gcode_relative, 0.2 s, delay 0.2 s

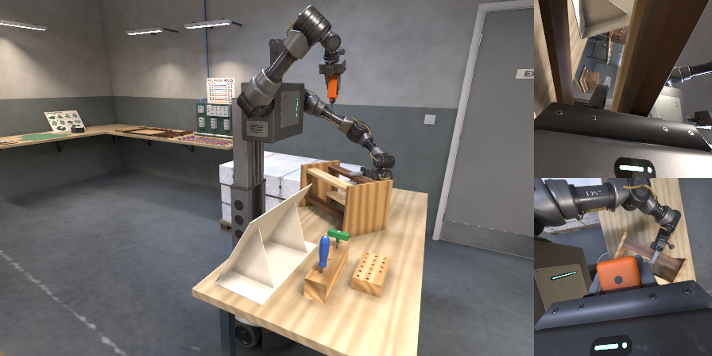R 321 70 631, 1 44 -90, 100 -3 0, 42. L 450 27 202, -59 -80 4, 2 3 100, 44. Base. Camera 745 -1358 636, -46 84 -30, 88 48 1

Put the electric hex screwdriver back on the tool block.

T1 G91 G1 X0.0 Y0.0 Z0.0 A0.0 B0.0 C0.0 S31.8
T2 G91 G1 X-0.4 Y0.2 Z0.1
